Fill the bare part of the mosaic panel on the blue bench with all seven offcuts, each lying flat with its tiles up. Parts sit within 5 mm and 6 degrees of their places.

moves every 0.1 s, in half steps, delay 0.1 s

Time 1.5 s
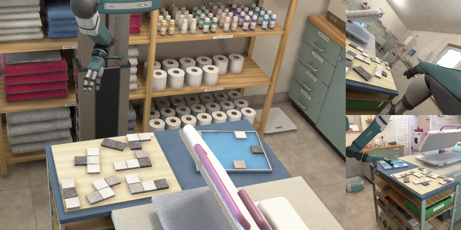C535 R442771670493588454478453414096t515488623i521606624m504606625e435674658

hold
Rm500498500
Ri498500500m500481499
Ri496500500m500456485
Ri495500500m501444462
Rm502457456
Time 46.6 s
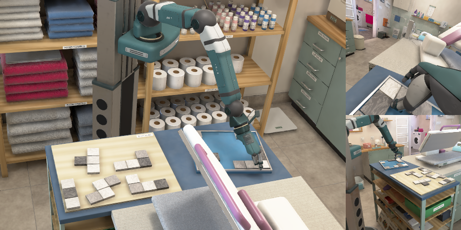C535 R615801608537592509523500403036t515512625i515582625m506544574e548686674

R463476488492498505500
R436472476484496505500
R410468470474496504500
R396464465466496504500
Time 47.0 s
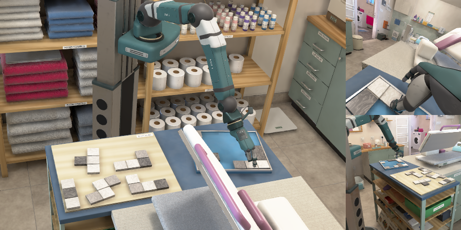C535 R604795605535594501526492404037t515511625i515583625m506544574e544680673

R387466463462498504500
R387472463462502504500
R387480461466506504500
R387486459472510506500
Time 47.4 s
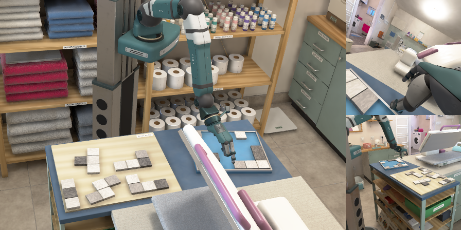C535 R580788596532592476526467409037t515511625i515583625m506544574e534673670

R387492457481512509500
R387498455491514513500
R387506453503514516500
R387514453511514517500
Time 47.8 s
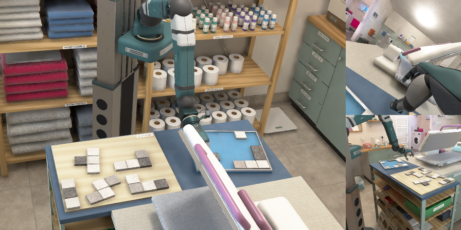C535 R559787587524590463522458412037t515511625i515583625m506544574e523672665

R387520451521514519500
R387526451529512520500
R387532449533510522500
R389534449533506520500
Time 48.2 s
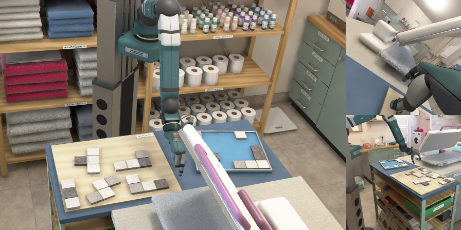C535 R531792576506597478517477404037t515511625i515583625m506544574e512673661

R393536453529504518500
R405534460521500517500
R434524474513498511500
R463514486504500506500
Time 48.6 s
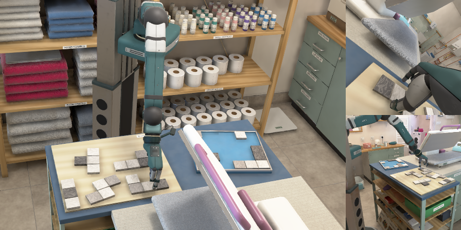C535 R512799568494600497517498401037t515511625i515583625m506544574e502681656

R484504493
hold
hold
hold
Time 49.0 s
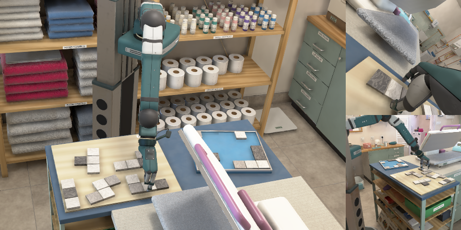C535 R507801566491600499517500401037t515511625i515583625m506544574e500684655

R500504502
R500508502
R500516500
R500520500i500499500
R500518500t500506500i500494500m500500499
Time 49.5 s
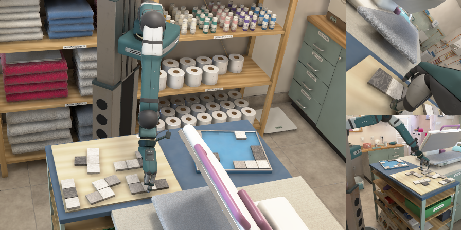C535 R507803567491600499517500401037t515511625i515583625m506544574e500685655

R500512500t500505500i500495500m499500500
Rt500511500i500488500m499500500
Rt500511500i500488500
R500504500t500511500i500493500m501500500
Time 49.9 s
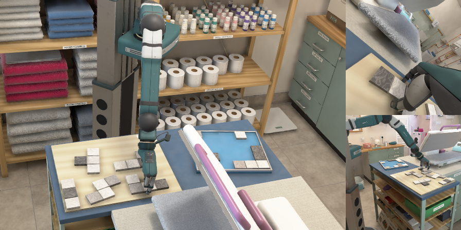C535 R507805567491600498517500401032t515514625i515578625m506544574e500687654

Rt500502499i500497499
Rt501509498i501490498m501500498
Rt501516496i502482496m500500497
Rt502519496i503480496m500500497
Rt502520496i503479495m500500497
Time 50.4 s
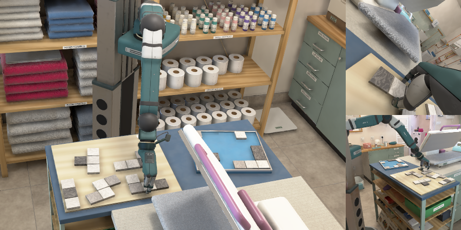C535 R507805566491600498517500401027t515517624i515575625m507544573e500687654

R500504502500496502500m500500497
R502504504500490506500i502479495m500500497
R508504505497478514500m500500497
R513504509493468522500
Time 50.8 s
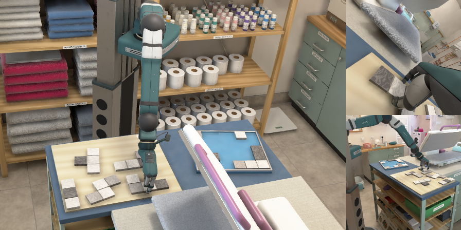C535 R507805566489599498520500402025t516519624i515574625m507544569e500687654

R515504511492462527500t500519496m500500497
R515506513488460529500
R513506513486460529500m500500497
R511506513484462529500
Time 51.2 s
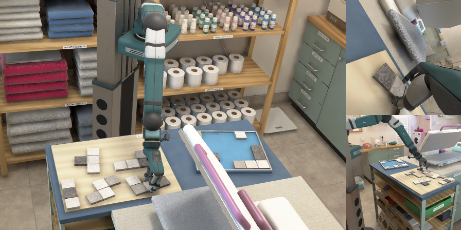C535 R509805568473595486545499411025t516519624i515575625m507544565e502686655

R511504511484468525500
R509502509483476519500t499518496m500501499
R506500508489484513500
R504500504494492506500t499514498i502484497
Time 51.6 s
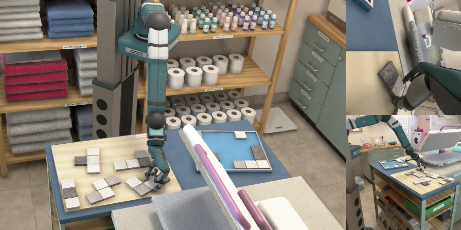C535 R511805569462587470563500422025t517519624i515575625m507544564e504685655

Rt500505499i501494499
Rt500499500i500501500m500499501
Rt501497500i500503500
Rt501496500i500504500
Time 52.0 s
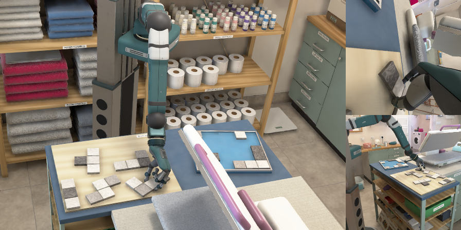C535 R511805569460585464567500426027t516518624i515575625m507545563e505685655

hold
Rt500498500m500500501
Rt499499500i500501500m500500505
R500498500t499496500i500504500m500500506
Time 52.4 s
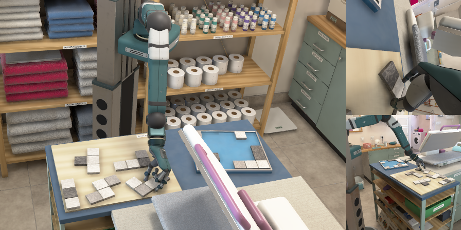C535 R511805569460584464567500426032t517514624i515579625m507544564e505685655

R500492500m500500506
R500486500t499498500i500502500m500500506
R498482502
R498480502502502498500
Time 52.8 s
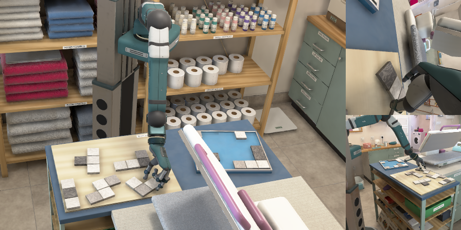C535 R511804569460584464567500426037t516511624i515582625m507543571e505684656

R494484496507510492500
R490492495513520483500
R484496493518532475500
R482494493520542469500
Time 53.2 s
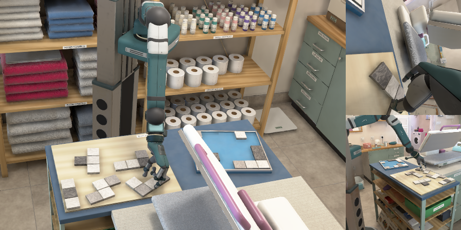C535 R510801569465590474558500419036t515511624i515582625m507543574e503681657

R480494493518548465500
R476496494516554461500
R476498494511558459500
R476498496507560459500
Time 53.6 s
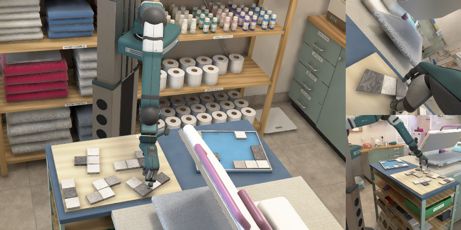C535 R506800569486599496523500403036t515511624i515582625m507543574e500681656

R474500498501560460500
R474502502497560458500
R474502504491558458500
R474504504487554461500
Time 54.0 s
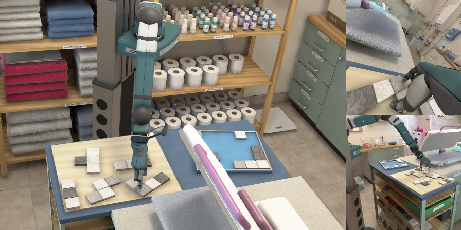C535 R502800568513599498483500401036t515511624i515582625m507543574e496682656

R476506504486550463500
R476506504482546463500
R478506505480538467500
R482508505480530473500
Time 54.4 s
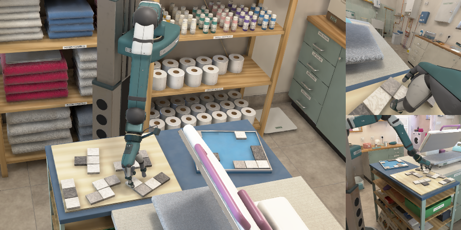C535 R497801568539588474444500417036t515511624i515582625m507543574e493682656

R488506503487518483500
R494502502494508492500
R498502502496504496500
hold
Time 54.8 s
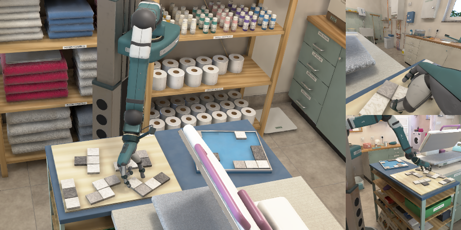C535 R496801568544581462435500424036t515511624i515582625m507543574e491684655

hold
hold
R500500502498502498500
R500500504496504494500
R500504504496504494500
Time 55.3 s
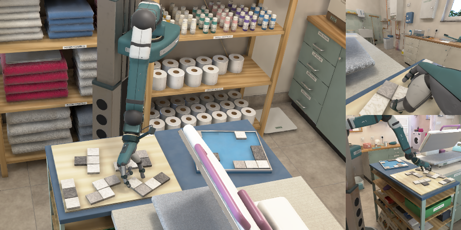C535 R496802569545580460434500425036t515511624i515582625m507543574e491684655

R500508502
R500516502
R500520500t499501500
R500518500t500507500i501494500
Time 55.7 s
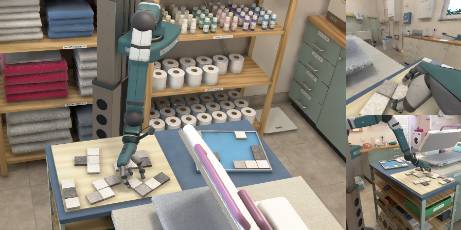C535 R496803569546578458432500426036t515511624i515582625m507543574e491686655

R498510500t500506500i500495500
Rt500512500i500488500
R498504500i500489500
R500504500500500500500t499507500i500499500
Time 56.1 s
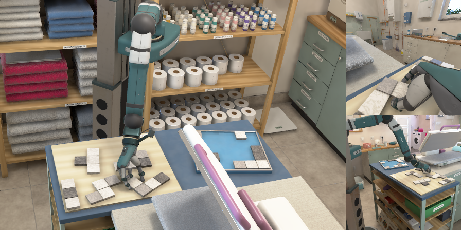C535 R496806569546578458432500426029t516516624i515577625m507543574e491688654

Rt500508498i501490498m500500499
Rt501519496i503480495m500500497
Rt501526493i503471492
R500504500502498502500m500500497
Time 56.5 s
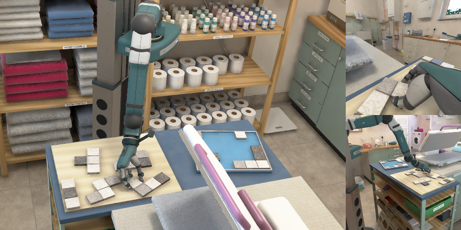C535 R495806569546578457432500426025t516519624i516575625m507543572e491688654

R500502496506494506500t501529492i503471491m500500497
R501502492513486515500m500500497
R505500488518478523500i504472492m500500497
R509500483520472527500
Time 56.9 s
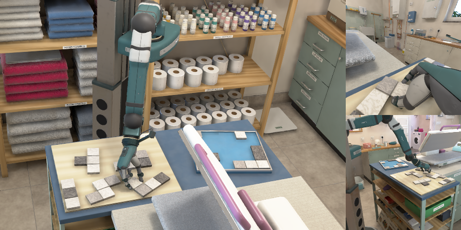C535 R495805568542584466438499422025t517519625i514573625m507543568e491687654

R511500479520468529500t500530491m500500497
R513500479518464531500
R515500481516458533500
R517502481512454535500t499529492m500501498
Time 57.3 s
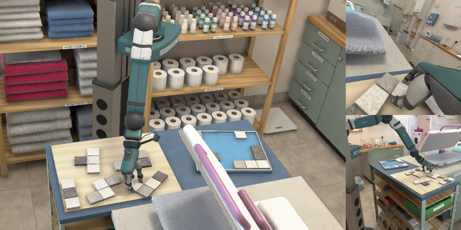C535 R497805565528595487459500409024t517519624i514574625m507544565e492687654

R521502481510452535500
R523502482506450536500
R525502484502448536500
R527502488498448536500
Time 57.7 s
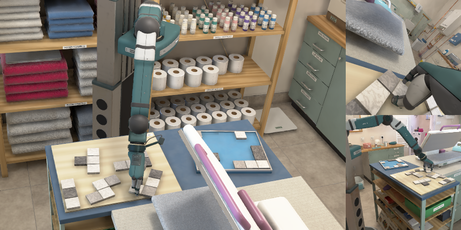C535 R500805562504600499495500400025t517520624i514574625m507544564e495690653

R528504492496448534500
R528504494492448535500
R526504496488450535500
R524506498484454533500
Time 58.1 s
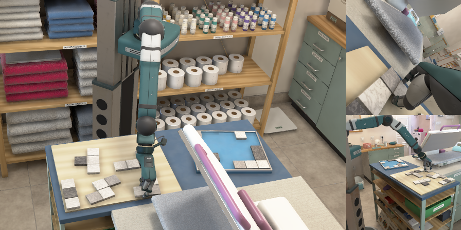C535 R504805560478597492534500406025t516519624i514574625m507545564e499692653

R522506501482458531500
R520506503480462529500
R520506505478464527500
R516506505478470525500
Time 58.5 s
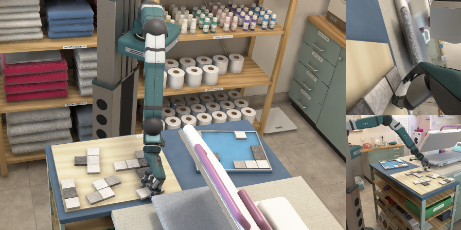C535 R508805559462588471561500421025t515519624i514574625m507545564e502691653

R514504505479476521500
R510500503485484515500
R506498504490492507500t500522495i504478495m500500499
Rt500508499i501492499
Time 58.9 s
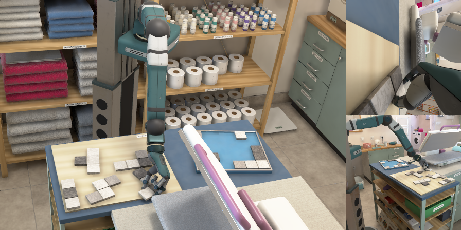C535 R510805560456577454572500431025t515519624i514574625m507545564e504691654

Rt500499500i500501500m500500501
Rt500497500i499503500m500500501
Rt500495500i499505500
Rt500495500i500505500m500499504
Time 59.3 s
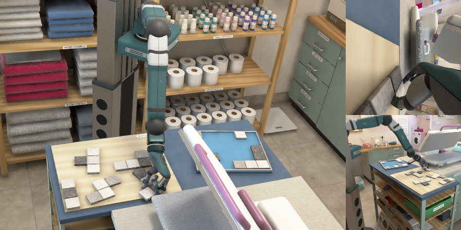C535 R510805560456577453573500431028t516517625i515576625m507544564e504691654

Ri501503500m500500506
Rt500499500i501500500m500500506
Rt500497500i501502500m500500506
R500492500t500498500m500499505
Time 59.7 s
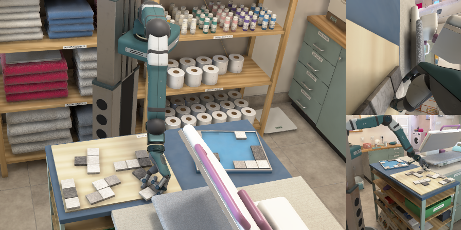C535 R510805560456577453573500431034t515513625i515580625m507544569e504691654

R500484500i500502500
R500480500502500500500
R500480500504502498500
R498484502511510489500
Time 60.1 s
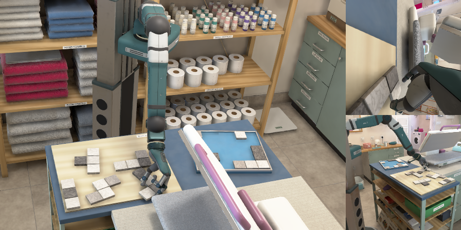C535 R510802560456577454572500431036t515511625i515582625m507543574e504689654

R498490504519520479500
R496492506524530470500
R497494508526540464500
R497494508524546460500
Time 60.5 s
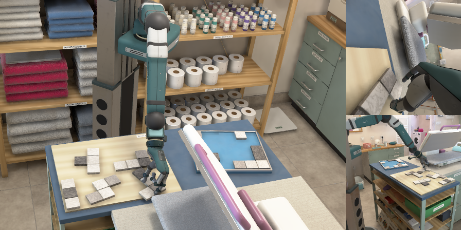C535 R510800561462588470562500421036t515511625i515582625m507543574e503686655

R495496510521552459500
R493496510517558457500
R491498513513562455500
R491500515507564453500
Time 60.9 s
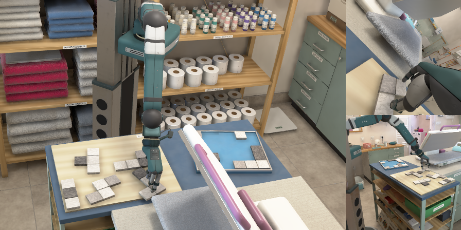C535 R510800565490599497521499402036t515511625i515582625m507543574e501684655

R491500517501564454500
R491502519495560454500
R491504521489558455500
R493506522485552457500
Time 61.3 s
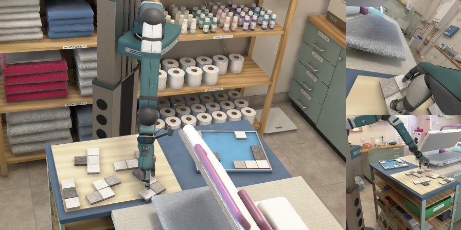C535 R509800569523597493474500404036t515511625i515582625m507543574e499682656

R493508522481546459500
R495508522479540461500
R495508520480532467500
R497506512485518479500
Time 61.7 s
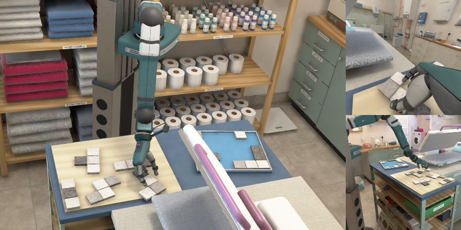C535 R509801572545584469444500417036t515511625i515582625m507543574e498681656

R498504506491510489500
R500502502
hold
R500500500500500500500
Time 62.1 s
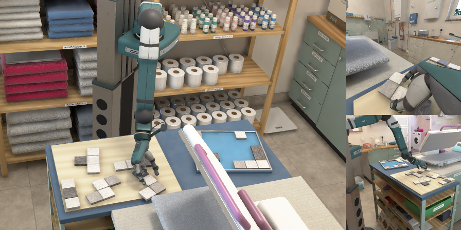C535 R509801573549578461438500421036t515511625i515582625m507543574e497683655

hold
R500500500498500498500
R502502502494506492500
R504504504489510487500
R504506504491508489500
R502510502494504492500
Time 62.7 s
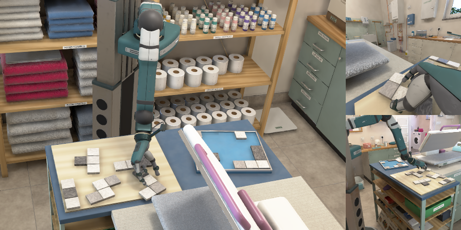C535 R509802573552573456435500424036t515511625i515582625m507543574e498685655

R500516500
R500522500t500501500
R500518500t500506500i500494500
R500510500t500505500i500495500
